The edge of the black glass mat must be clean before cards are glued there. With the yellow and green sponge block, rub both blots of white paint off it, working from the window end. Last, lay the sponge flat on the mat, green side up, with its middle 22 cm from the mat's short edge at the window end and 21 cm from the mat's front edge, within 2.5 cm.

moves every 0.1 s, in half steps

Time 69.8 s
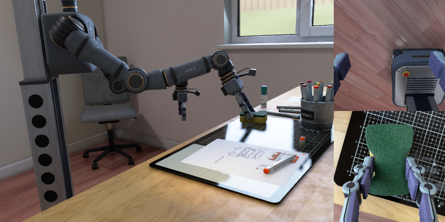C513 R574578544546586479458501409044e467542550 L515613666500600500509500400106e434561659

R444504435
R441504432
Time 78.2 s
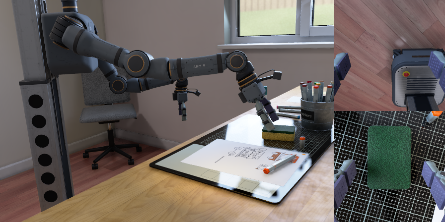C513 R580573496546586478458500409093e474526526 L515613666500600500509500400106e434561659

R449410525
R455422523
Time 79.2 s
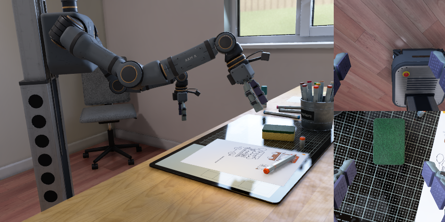C513 R572560499545586479458500409093e469533523 L515613666500600500509500400106e434561659

hold
hold
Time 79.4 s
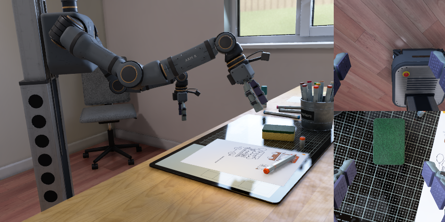C513 R572560499545587479458500409093e469533523 L515613666500600500509500400106e434561659

hold
hold
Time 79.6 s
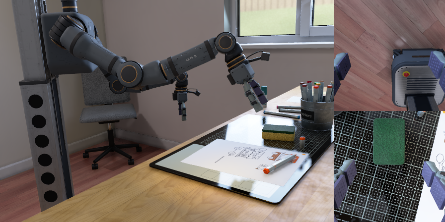C513 R572560499545587479458500409093e469533523 L515613666500600500509500400106e434561659

hold
hold
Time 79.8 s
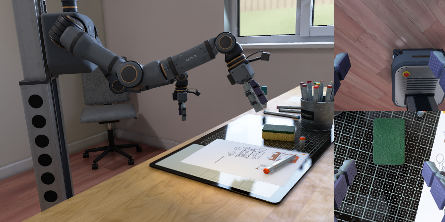C513 R572560499545587479458500409093e469533523 L515613666500600500509500400106e434561659

hold
hold
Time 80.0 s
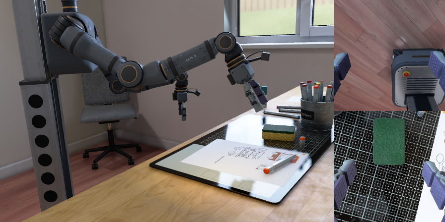C513 R572560499545587479458500409093e469533523 L515613666500600500509500400106e434561659

hold
hold
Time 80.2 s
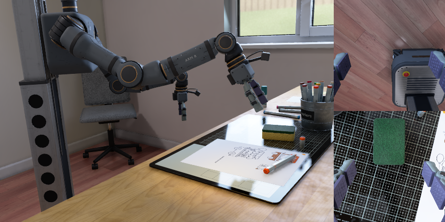C513 R572560499545587479458500409093e469533523 L515613666500600500509500400106e434561659

hold
hold
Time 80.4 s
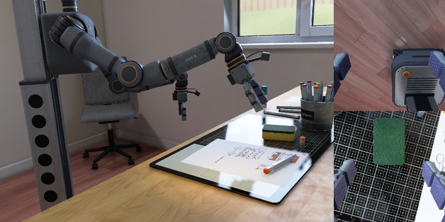C513 R572560499545587479458500409093e469533523 L515613666500600500509500400106e434561659

done
